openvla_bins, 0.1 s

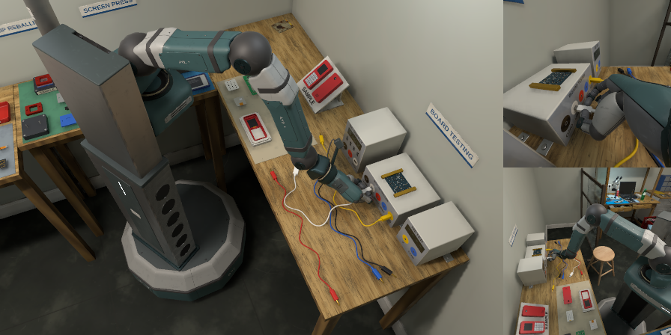R 348 73 1241, 72 12 68, 36 77 -52, 2, tips 18 34 106, 20 57 108, 7 45 62. Base. Camera 1908, -2 -56 -83

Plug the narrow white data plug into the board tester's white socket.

129 127 128 128 128 128 0 128 128 128 128 128 128 128 128 128 128 128 128
